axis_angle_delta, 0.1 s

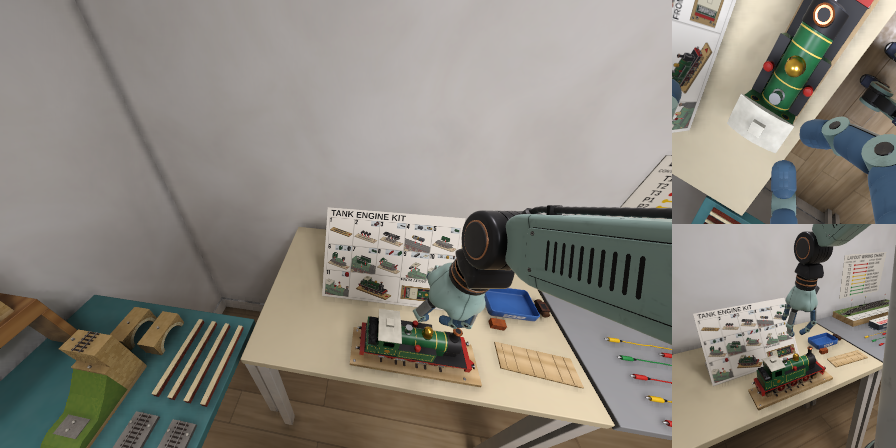R 361 71 266, 20 6 -98, -98 1 -20, 65, tips 0 -80 146, 18 10 147, -18 10 147. Base. Camera 58 224 716, 77 12 -63, 16 -99 0

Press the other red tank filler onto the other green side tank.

position: 0.0 0.0 1.3; rotation: 0.02 1.00 0.06 0.2; gripper: 6.5; thumb: 0.0 0.0 0.0; index: 0.0 0.0 0.0; middle: -0.1 0.1 0.1
